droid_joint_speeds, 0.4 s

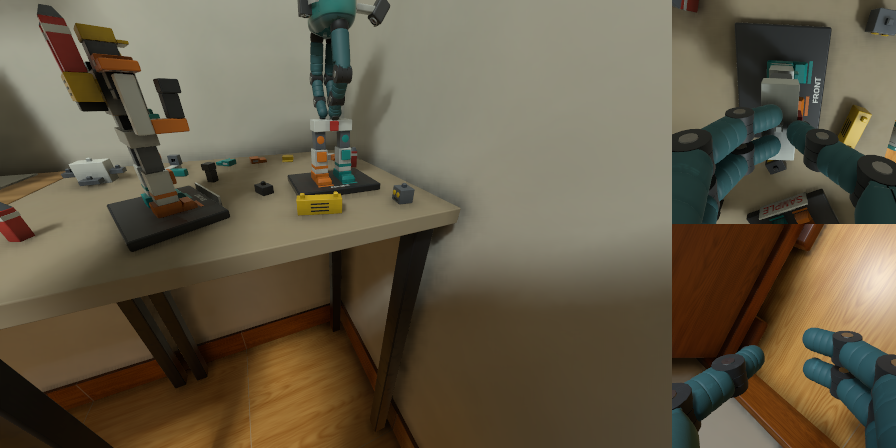R joints 41 -11 147 44 86 23 88, -127 -243 275, -62 -1 -78, 52 74 -42, 25, tips 0 -22 145, 12 21 147, -12 21 147. L joints 130 34 -88 70 -73 86 -100, 566 -15 904, 0 0 -100, -95 -30 0, 3, tips 0 11 145, 12 -9 147, -12 -9 147. Torso joints 369. Base. Head -3 29. Camera 184 -4 917, 87 -4 -49, -4 -100 0

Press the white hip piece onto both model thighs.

[-0.01, 0.00, -0.01, -0.01, -0.01, 0.00, 0.01, 0.80, 0.000, 0.000, 0.000, 0.000, 0.000, 0.000, 0.000, 0.000, 0.000, 0.03, 0.00, 0.02, -0.02, 0.02, 0.04, -0.01, 0.98, 0.000, 0.000, 0.000, 0.000, 0.001, -0.002, 0.000, 0.002, -0.003, 0.001, 0.000, 0.000, 0.000, 0.00, 0.00]
